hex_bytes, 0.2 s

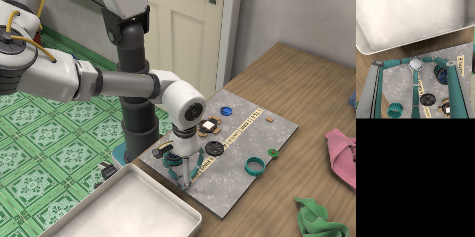R 13 753 538, 0 100 0, -8 0 100, 41, tips 0 -26 199, 24 14 199, -23 14 200. Base. Camera 782, 0 69 73, 100 1 0

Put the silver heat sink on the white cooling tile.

7EC817726800800800D9F800800800800800800800800800800800800
